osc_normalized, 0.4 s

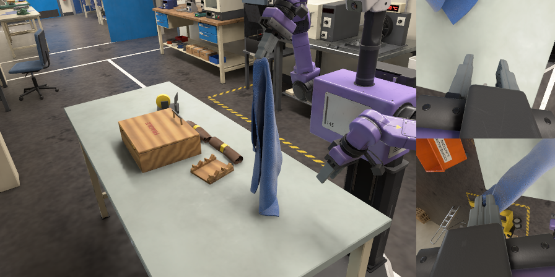R 486 -34 1380, 61 4 -79, -79 4 -61, 4. L 397 164 1039, 14 -42 -90, -99 -5 -13, 37. Base. Camera 1082 708 1644, -42 -77 -48, -86 51 -8

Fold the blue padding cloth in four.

[0.000, 0.000, 0.000, 0.000, 0.000, 0.000, 1.00, 0.000, 0.000, 0.000, 0.000, 0.000, 0.000, 0.22, 0.000, 0.000, 0.000]
